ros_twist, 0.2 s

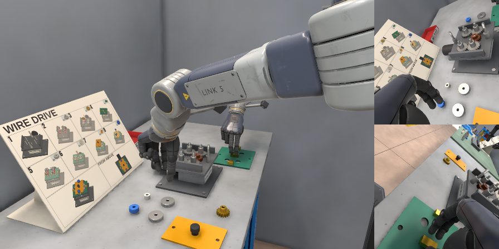R 382 -207 36, 0 3 -100, 0 100 3, 17, tips 14 30 125, 23 62 126, 6 62 126, -10 42 56, -22 42 51. L 451 267 172, 0 0 -100, -71 70 0, 38, tips 15 -20 124, 24 -73 126, 7 -73 125, -10 -40 66, -21 -39 60. Base. Camera 194 794 486, 34 -88 -33, -93 -36 0

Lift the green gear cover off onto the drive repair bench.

right_twist: {linear: {x: -0.001, y: 0.002, z: 0.167}, angular: {x: 0.00, y: 0.00, z: 0.00}}
right_gripper: {position: 0.023}
right_thumb: {thumb_x: 0.005, thumb_y: 0.000, thumb_z: 0.000}
right_index: {index_x: 0.000, index_y: 0.008, index_z: 0.000}
right_middle: {middle_x: 0.000, middle_y: 0.007, middle_z: 0.000}
right_ring: {ring_x: 0.003, ring_y: -0.009, ring_z: 0.019}
right_little: {little_x: 0.000, little_y: -0.011, little_z: 0.019}
left_twist: {linear: {x: 0.000, y: 0.000, z: 0.000}, angular: {x: 0.00, y: 0.00, z: 0.00}}
left_gripper: {position: 0.038}
left_thumb: {thumb_x: 0.000, thumb_y: 0.000, thumb_z: 0.000}
left_index: {index_x: 0.000, index_y: 0.000, index_z: 0.000}
left_middle: {middle_x: 0.000, middle_y: 0.000, middle_z: 0.000}
left_ring: {ring_x: 0.000, ring_y: 0.000, ring_z: 0.000}
left_little: {little_x: 0.000, little_y: 0.000, little_z: 0.000}
cmd_vel: {linear: {x: 0.000, y: 0.000}, angular: {z: 0.00}}
